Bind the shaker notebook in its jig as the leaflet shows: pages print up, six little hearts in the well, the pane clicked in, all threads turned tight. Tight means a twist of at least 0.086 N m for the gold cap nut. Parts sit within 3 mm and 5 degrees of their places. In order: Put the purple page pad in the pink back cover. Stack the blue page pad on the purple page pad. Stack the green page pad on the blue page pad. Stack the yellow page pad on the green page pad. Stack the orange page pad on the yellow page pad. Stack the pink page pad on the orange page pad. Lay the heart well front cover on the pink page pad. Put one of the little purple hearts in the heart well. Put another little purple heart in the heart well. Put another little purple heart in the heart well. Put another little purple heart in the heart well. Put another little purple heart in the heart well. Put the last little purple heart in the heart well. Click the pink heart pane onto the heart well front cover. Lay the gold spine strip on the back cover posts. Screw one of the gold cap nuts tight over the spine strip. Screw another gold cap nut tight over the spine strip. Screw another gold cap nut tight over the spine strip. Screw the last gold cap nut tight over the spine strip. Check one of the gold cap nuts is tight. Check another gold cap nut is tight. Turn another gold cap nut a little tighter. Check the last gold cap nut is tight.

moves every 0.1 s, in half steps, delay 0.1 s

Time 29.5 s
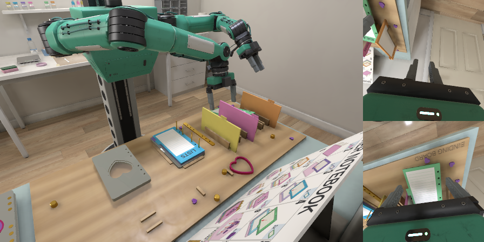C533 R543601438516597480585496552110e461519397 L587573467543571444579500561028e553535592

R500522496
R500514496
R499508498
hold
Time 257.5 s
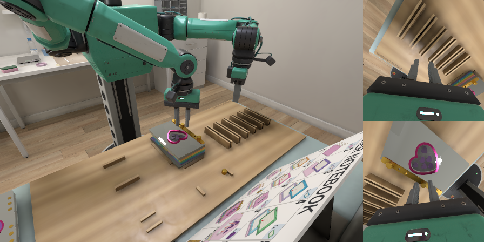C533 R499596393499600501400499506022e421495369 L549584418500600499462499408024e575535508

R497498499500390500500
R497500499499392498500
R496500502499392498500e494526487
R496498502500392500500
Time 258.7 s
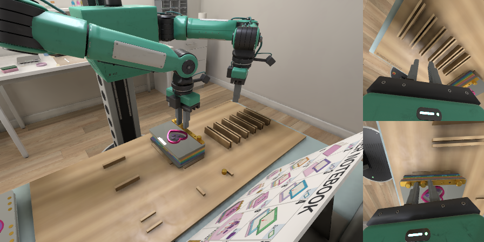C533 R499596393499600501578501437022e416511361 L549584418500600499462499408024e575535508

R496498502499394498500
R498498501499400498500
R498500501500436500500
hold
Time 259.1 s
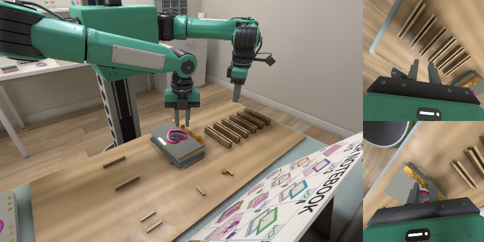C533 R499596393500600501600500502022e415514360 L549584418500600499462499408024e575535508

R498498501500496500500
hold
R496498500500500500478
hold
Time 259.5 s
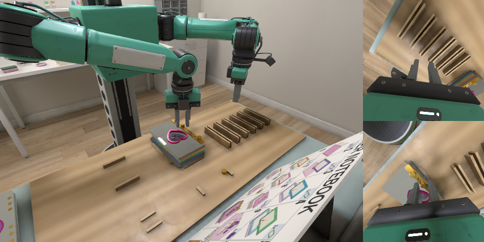C533 R499596393500600501599500512022e415515359 L549584418500600499462499408024e575535508

R498498501
hold
R498498501500526500500
R498498501500570500500e504488505
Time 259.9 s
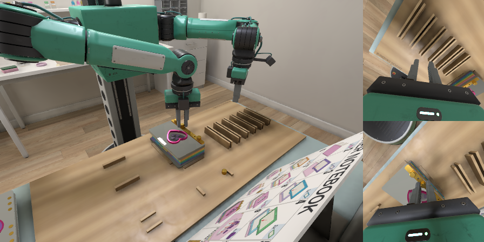C533 R499596393500600501600500509013e415515359 L549584418500600499461499408024e575535508

R498498501500598500500
R498498501500608500500
R498498501500610500500
R498498501500608500500e508484507
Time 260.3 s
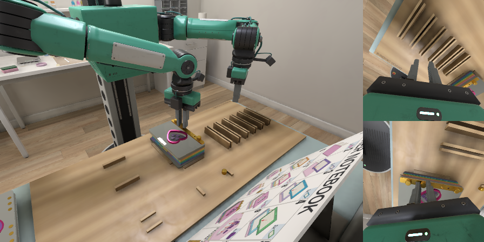C533 R499596393500600501580501440013e415512360 L549584418500600499462499408024e575535508

R498498501500610500500
R498498501500608500500
R498496501500608500500e509482509
R498496501500612500500
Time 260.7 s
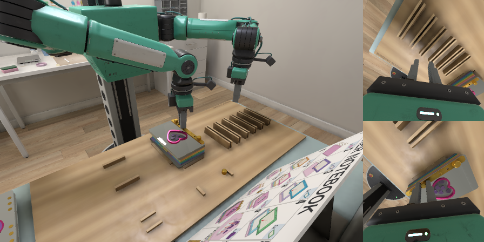C533 R499596393500600501509501400014e416508362 L549584418500600499462499408024e575535508

R498496501500610500500
R496496502500610500500e510478511
R496498502500610500500
R498498501500610500500
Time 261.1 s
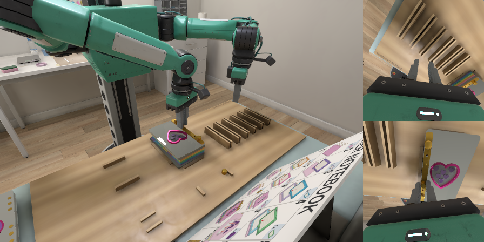C533 R499596393500600501432501427014e418503364 L549584418500600499461499408024e575535508

R498496501500610500500e511476515
R498496501500610500500
R498496501500608500500
R498496501500610500500e514472520
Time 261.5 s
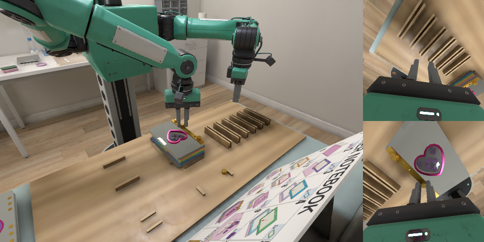C533 R499596393500600501400500501014e420497367 L549584418500600499462499408024e575535508

R498496501500586500500
R498498501500540500500
R497498499500510500500
hold
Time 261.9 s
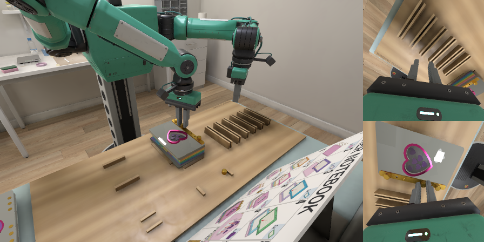C533 R499596393500600501412499548014e422492370 L549584418500600499462499408024e575535508

hold
R497498499500500500511
hold
hold
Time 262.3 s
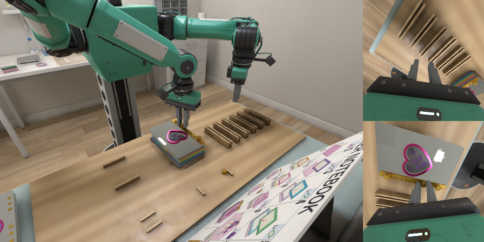C533 R499596393500600501413499549024e422492370 L549584418500600499462499408024e575535508

R496498502
R498492501
R501484497
R509476485500504500500
R521472464500510500500
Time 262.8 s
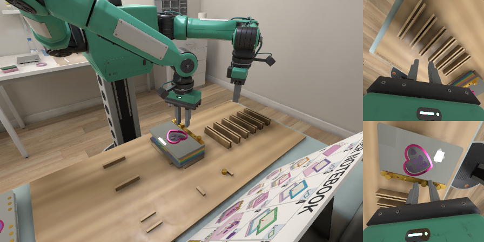C533 R499595393500600501413499549024e421492370 L549584418500600499461499408024e575535508

R536478444499516498500
R550488426499520498500
R556496417500522500503
R556498412500524500500
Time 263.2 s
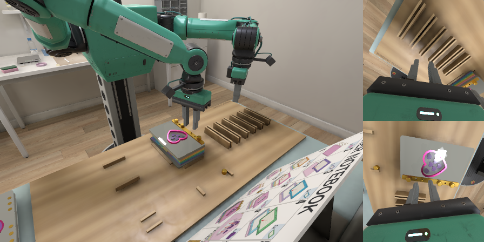C533 R506590383500600501417500556024e423494370 L549584418500600499462499408024e575535508

R555502415497524499500
R555510415497524499500
R551522424497522499500
R542532434497518499500
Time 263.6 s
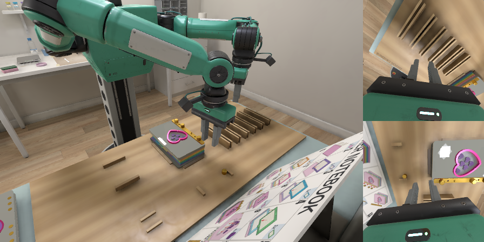C533 R521592362499600501431499572027e433505372 L549584418500600499461499408024e575535508

R532532450497514499500
R518524472499510498500
R506512489
R498504496
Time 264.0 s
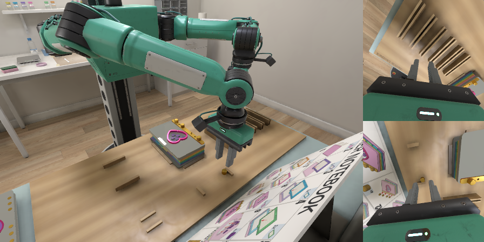C533 R529598351500600501439499579027e441517375 L549584418500600499461499408024e575535508

hold
hold
hold
hold
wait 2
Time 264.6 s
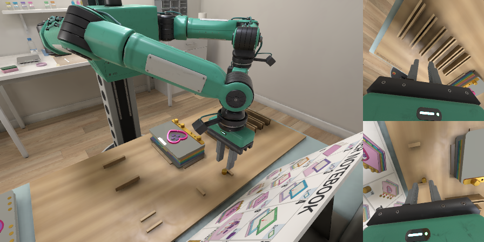C533 R529599350500600500439500580027e442517375 L549584418500600499462499408024e575535508

hold
R496506502
R496514502
R496524502e504532498
R496530502e505538497
R496530502
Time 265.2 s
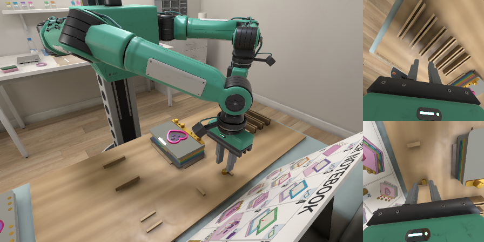C533 R529602350500600500439500580027e442520375 L549584418500600499461499408024e575535508

R498524501497500499500
R498516501
R496508502500500500500
R496502502
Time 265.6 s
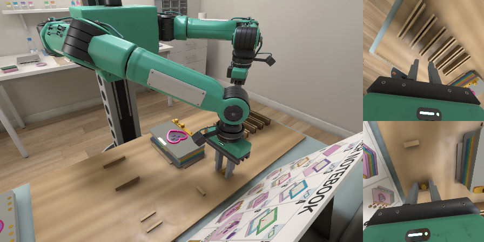C533 R529608350500600499439501580027e442524374 L549584418500600499461499408024e575535508

R498500501500500500473
hold
R496496500
R496496500
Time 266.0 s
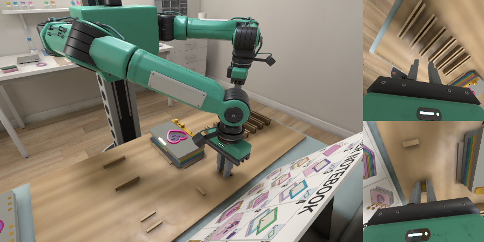C533 R529609351500600500439500580014e443525375 L549584418500600499462499408024e575535508

hold
hold
R496496502
R496486502500498500500
R495472503500490500500
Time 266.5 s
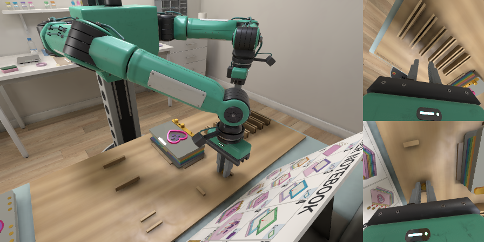C533 R529609351500600500439500580014e442524375 L549584418500600499462499408024e575535508

R493464508500468500500
R490462511500444500500
R487468515500426500500
R486476517500414500500
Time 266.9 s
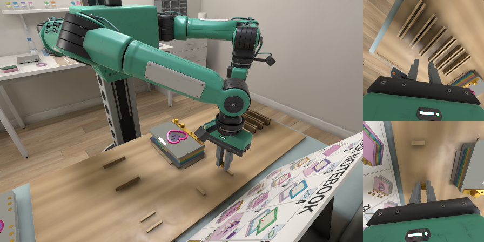C533 R528603351500600499426500568014e440520373 L549584418500600499461499408024e575535508

R487480519501410502500
R486482517501406502500
R486482517500408500500
R486480517500408500500
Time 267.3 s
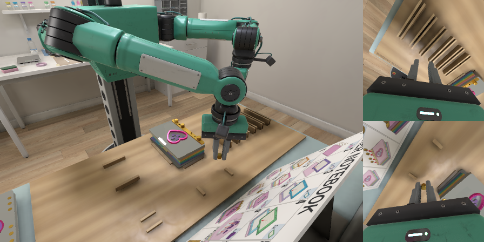C533 R526598355500600500400500499014e436517370 L549584418500600499461499408024e575535508

R484480518500408500500
R486482517500408500500
R485482516501408502500
R486482517501406502500e489496496
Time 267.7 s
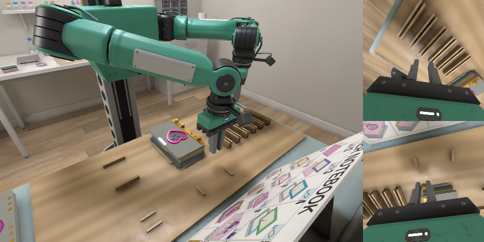C533 R523594359501600500425500434014e431516368 L549584418500600499462499408024e575535508

R487484519500408500500
R485486520500408500500
R483492521500406500500
R483496521500408500500
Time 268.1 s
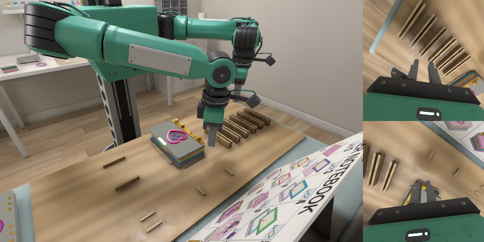C533 R520590363500600500488500401014e428515366 L549584418500600499462499408024e575535508

R481498522498408501500
R482498524499408503500
R481498522501408502500e493506494
R481498522501408502500e489504494
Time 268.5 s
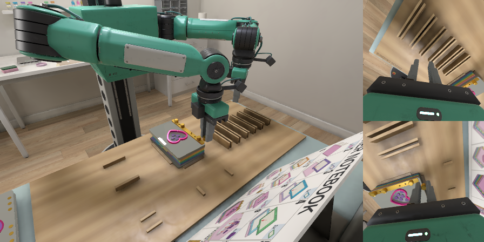C533 R517590367500600500549499413014e425516364 L549584418500600499462499408024e575535508

R484498523500408500500e490510493
R484498523500408500500e490510493
R481498522501408502500e493510494
R481498522501408502500e493512494
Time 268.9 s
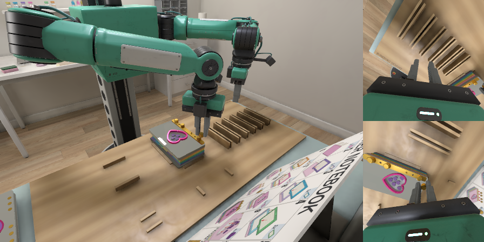C533 R514590373500600500597500474014e422517362 L549584418500600499462499408024e575535508

R482498524500406500500e493510494
R484498523500406500500e491506495
R484498523498406501500
R481498522498408501500
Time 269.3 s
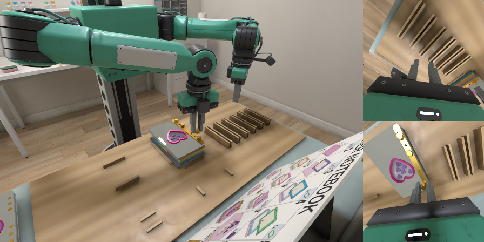C533 R510590377500600500593500536014e419518361 L549584418500600499462499408024e575535508

R483502521501416502500
R486506517501428502500
R491508513500450500500
R494506507500474500500
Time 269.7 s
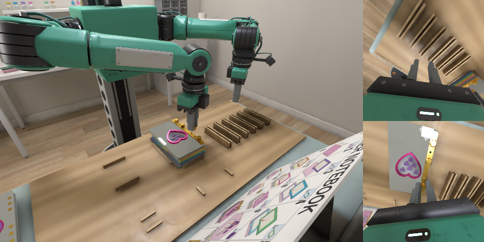C533 R507591382500600500545500589014e417520359 L549584418500600499462499408024e575535508

R496504502500490500500
R496500502
hold
hold
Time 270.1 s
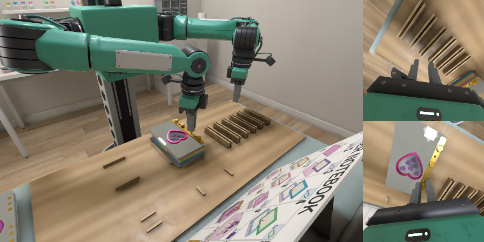C533 R507592383500600500534500594014e417521359 L549584418500600499462499408024e575535508

R494504501500498500500
R490510502
R493514503
R496514502502500499500
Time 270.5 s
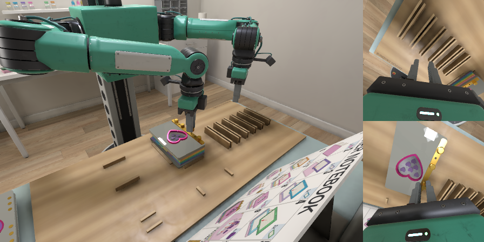C533 R506593383500600500533500594014e416521359 L549584418500600499461499408024e575535508

R496512502
R498508501500500500500
R498504501
hold
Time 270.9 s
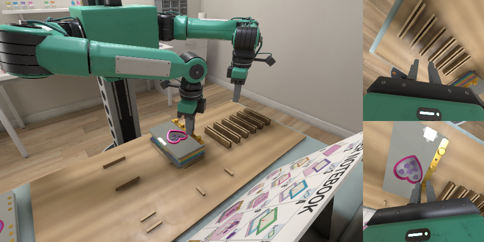C533 R506596383500600501533499594014e416523359 L549584418500600499462499408024e575535508

hold
hold
R497500499500508500500
R498500501500546500500e506492504
R501500502500588500500
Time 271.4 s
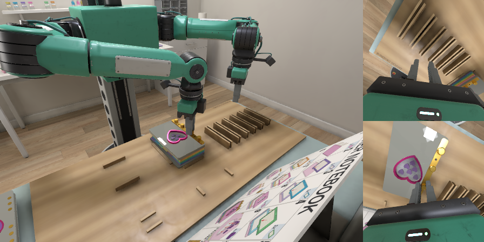C533 R506596383500600501535499593014e416523359 L549584418500600499462499408024e575535508

R502500504500606500500
R503500503500608500500
R503500503500608500500
R504500500500610500500e511492506
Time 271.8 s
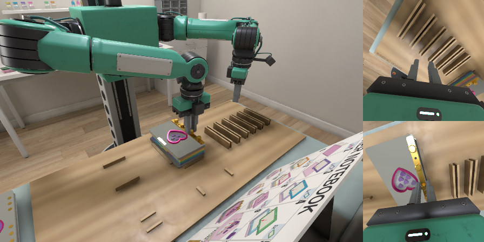C533 R506596384500600501589500545014e418521360 L549584418500600499462499408024e575535508

R504500500500608500500
R504500500499608498500
R504500498499608498500e510488507
R504500498500608500500
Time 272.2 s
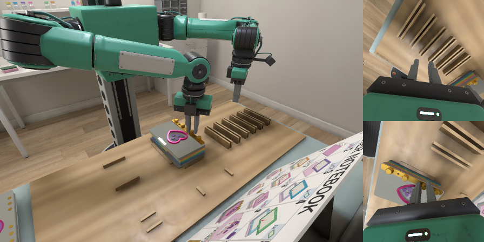C533 R507596384499600501596501473014e419519360 L549584418500600499461499408024e575535508

R503500497500610500500
R503500497499608498500
R500500496499608498500
R500500496499608498500e505482506
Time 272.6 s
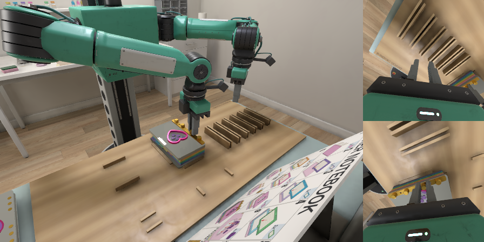C533 R508596383499600501535501406014e420516362 L549584418500600499461499408024e575535508

R499500494500608500500
R497500495500608500500
R497498495499608498500
R496498495497608499500
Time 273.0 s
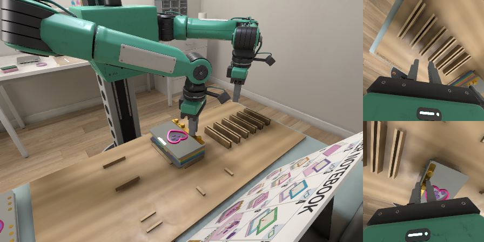C533 R508596382499600501464501407014e421512363 L549584418500600499462499408024e575535508

R496498495498608501500e506480508
R494498496500608500500
R495498498500610500500
R493498499500610500500
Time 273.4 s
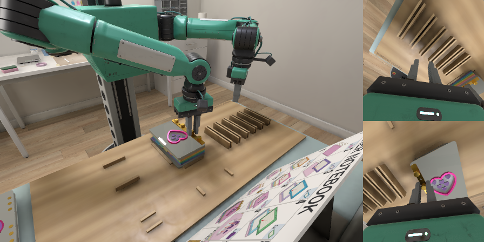C533 R507596382500600501403500474013e421508364 L549584418500600499462499408024e575535508

R494498501497608499500e509474514
R494498501498600501500
R496498500500562500500
hold
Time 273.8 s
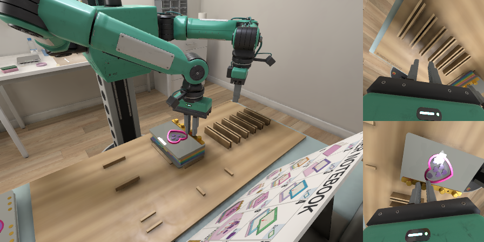C533 R506596382500600501415499552013e422502366 L549584418500600499462499408024e575535508

hold
hold
R497498499500500500510
R497498499500500500509
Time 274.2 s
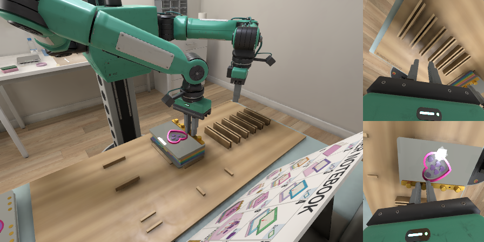C533 R506596382500600501420499560013e422502366 L549584418500600499462499408024e575535508

hold
hold
R500496504
R503496507
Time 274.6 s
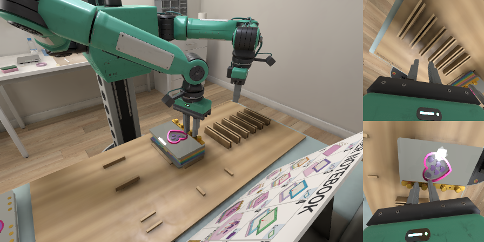C533 R506596382499600501420499560022e422502366 L549584418500600499461499408024e575535508

R503496507499474498500
R500498504499430498500
R496500502500402500500
R496500500500392500500
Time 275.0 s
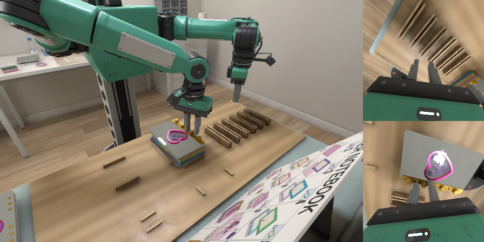C533 R507596383500600501408500539022e422503366 L549584418500600499462499408024e575535508

R498498501500392500500e498522492
R498498501498392501500
R498498501498392501500
R498500501500392500500
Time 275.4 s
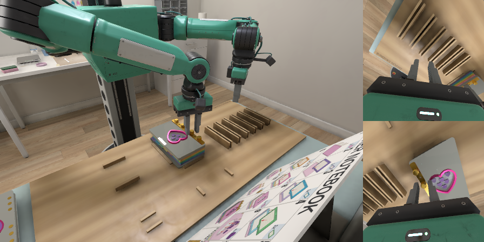C533 R507596383500600501405500467022e421508364 L549584418500600499462499408024e575535508

R497498499502390499500
R496498500500392500500e497518495
R496498502499392498500
R499498503500392500500
